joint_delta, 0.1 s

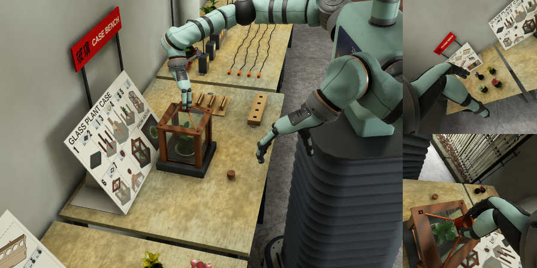R joints 73 46 -68 70 140 -80 -46, 535 -126 233, 3 1 -100, -12 99 0, 27, tips 12 19 105, 18 58 105, 3 59 106. L joints -17 95 49 121 122 -98 61, 353 407 452, 0 0 -100, -100 0 0, 81, tips 13 10 103, 18 -89 104, 3 -89 105. Torso joints 343. Base. Camera 560 1046 1007, -5 -79 -61, -100 8 -2

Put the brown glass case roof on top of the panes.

R498500500500499501498499t500499500i500501500m500501500 L500501499500500501501500 B500500500
